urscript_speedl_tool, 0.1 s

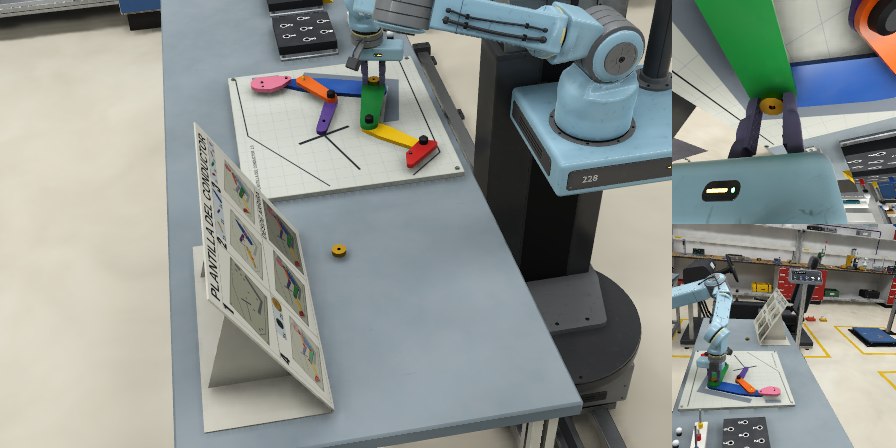R 23 1015 1725, 0 100 -1, -99 0 12, 25. Base. Camera 1061, -3 64 77, 100 5 0

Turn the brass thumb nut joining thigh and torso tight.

speedl(in_tool([-0.022, -0.001, 0.000, -0.06, 0.00, 2.25]), a=5)
rq_move(253)
set_base([0.000, 0.000, 0.00])
